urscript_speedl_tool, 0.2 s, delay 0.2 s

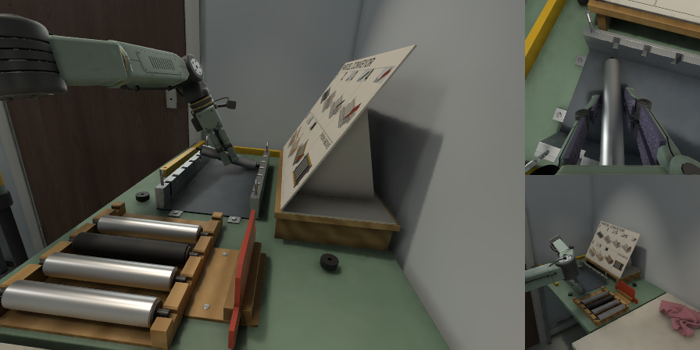R -85 221 725, 46 89 9, 19 0 -98, 38. Base. Camera 268, 3 36 93, 100 -7 0

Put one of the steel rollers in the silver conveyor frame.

speedl(in_tool([0.004, -0.003, 0.001, 0.00, 0.00, 0.00]), a=5)
rq_move(216)
set_base([0.000, 0.000, 0.00])
